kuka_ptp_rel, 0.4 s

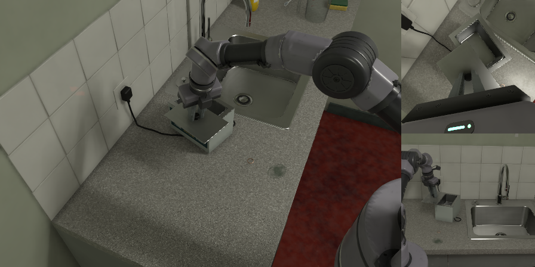R joints -38 55 59 -27 63 21, 575 376 179, 25 2 -97, 8 -100 0, 20. Torso joints 269. Camera -146 618 939, 63 -22 -74, -34 -94 -1

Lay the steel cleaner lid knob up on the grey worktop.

PTP_REL {A1 -6.59, A2 -1.00, A3 11.66, A4 0.09, A5 -11.23, A6 13.48}
GRIP(0.0)
